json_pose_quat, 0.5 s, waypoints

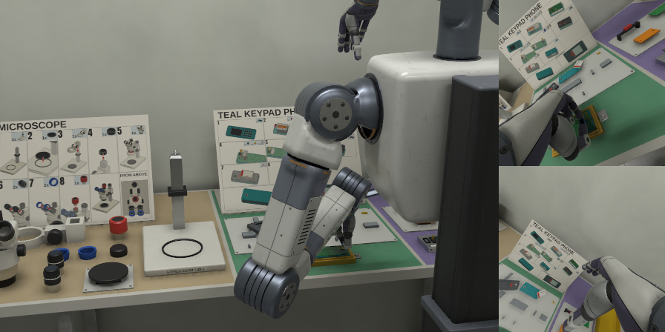R 543 30 1251, 0 0 -100, 100 0 0, 96, tips 15 -12 123, 21 106 124, 4 106 125, -13 107 122, -28 104 102. L 354 91 818, 1 -7 -100, -100 -4 -1, 3, tips 18 -33 106, 18 -59 108, 6 -44 68, -9 -41 60, -21 -40 55. Base. Camera -1024 553 1530, 93 -16 -33, -17 -99 -1
{"right": {"position": [0.543, 0.030, 1.251], "rotation": [0.000, -0.707, -0.707, 0.000], "gripper": 0.096, "thumb": [0.015, -0.012, 0.123], "index": [0.021, 0.106, 0.124], "middle": [0.004, 0.106, 0.125], "ring": [-0.013, 0.107, 0.122], "little": [-0.028, 0.104, 0.102]}, "left": {"position": [0.354, 0.091, 0.818], "rotation": [0.021, 0.720, -0.693, 0.028], "gripper": 0.003, "thumb": [0.018, -0.033, 0.106], "index": [0.018, -0.059, 0.108], "middle": [0.006, -0.044, 0.068], "ring": [-0.009, -0.041, 0.060], "little": [-0.021, -0.040, 0.055]}, "base": [0.000, 0.000, 0.000]}

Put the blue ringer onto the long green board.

{"right": {"position": [0.543, 0.029, 1.251]}, "left": {"position": [0.354, 0.090, 0.799], "rotation": [0.007, 0.725, -0.689, 0.017], "gripper": 0.001, "thumb": [0.018, -0.035, 0.105], "index": [0.018, -0.057, 0.107], "middle": [0.006, -0.044, 0.069], "ring": [-0.010, -0.041, 0.060], "little": [-0.021, -0.040, 0.054]}}
